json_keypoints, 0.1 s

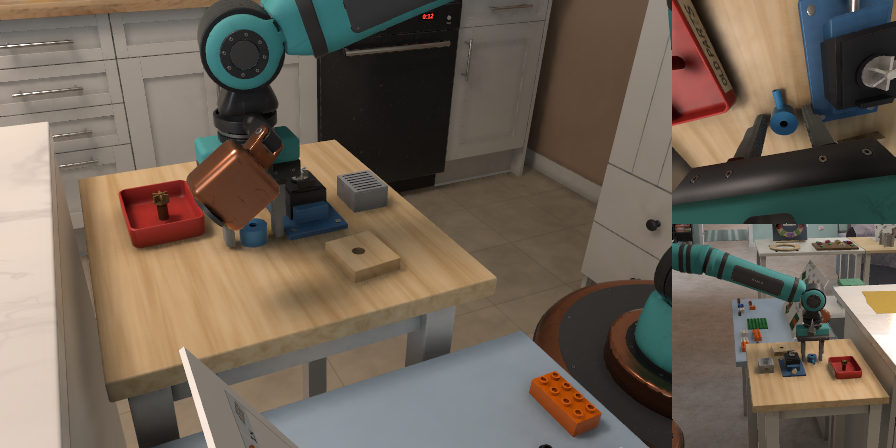R 802 -90 14, 0 0 -100, -100 -5 0, 50. Camera 927 533 378, -31 -82 -49, -94 35 1
{"arm": {"points": [802.0, -89.8, 134.4, 836.8, -88.8, 14.4, 767.2, -92.0, 14.4]}}

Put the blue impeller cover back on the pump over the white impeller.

{"arm": {"points": [802.1, -90.5, 135.0, 820.5, -89.0, 15.0, 782.9, -91.1, 15.1]}}
